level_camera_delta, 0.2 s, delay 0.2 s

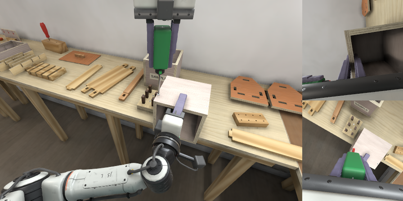R 27 203 381, -1 100 3, 100 1 1, 42. L 106 333 364, 36 0 93, 0 100 0, 12. Base. Head 0 43. Camera 497, 0 68 73, 100 0 0

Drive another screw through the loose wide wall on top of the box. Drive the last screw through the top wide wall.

R500519501498501499490 L500506501498500501488 E501500
